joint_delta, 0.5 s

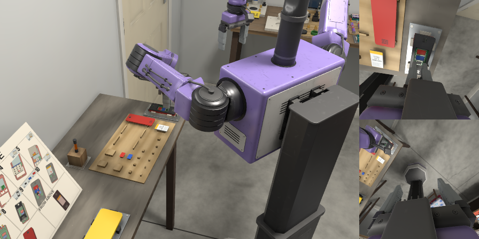R joints 144 42 60 116 97 102 -150, 400 -138 357, 0 0 -100, 0 -100 0, 94. L joints 97 9 54 70 90 72 -107, 560 49 54, 0 0 -100, 64 -77 0, 14. Torso joints 836. Base. Camera -523 771 962, 64 -47 -61, -57 -82 3

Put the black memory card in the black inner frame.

L483495497487496489492497 B500500500
